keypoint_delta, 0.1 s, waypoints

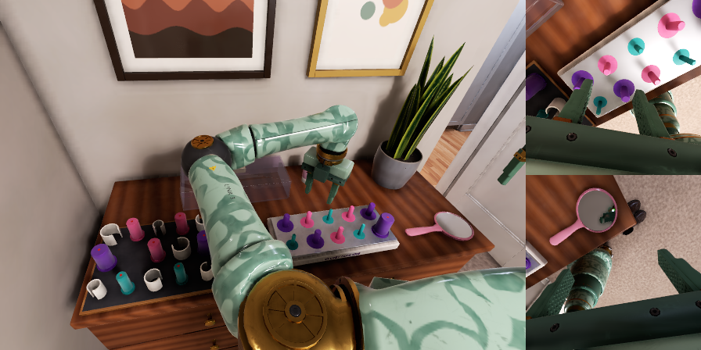R 684 389 483, 0 100 0, 99 0 -10, 110. L 179 476 501, 0 100 1, 83 0 -55, 53. Base. Camera 638, 4 64 77, 100 -6 0

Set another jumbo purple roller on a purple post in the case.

R500499500500501500500500499 L472501503499500500499500500 B500500500
